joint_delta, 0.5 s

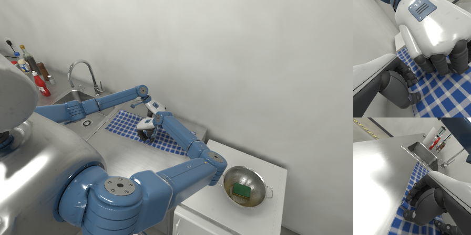R joints 53 22 -81 81 82 -49 -43, 651 83 82, 1 2 -100, -3 100 2, 25, tips 21 29 177, 34 79 178, 9 71 179, -14 57 94, -30 55 85. L joints 47 18 -50 57 79 -69 -70, 798 84 82, -1 0 -100, -3 100 0, 26, tips 21 -29 177, 34 -74 178, 9 -77 178, -14 -57 94, -31 -55 85. Torso joints 636. Camera -10 -437 1149, 63 29 -72, 45 -89 3

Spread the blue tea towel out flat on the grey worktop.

R495500500495502504491475t503541489i496479493m499484491r500500492l501502493 L497498501492503502491490t501491499i499507498m499509499r500500499l501500499 T499
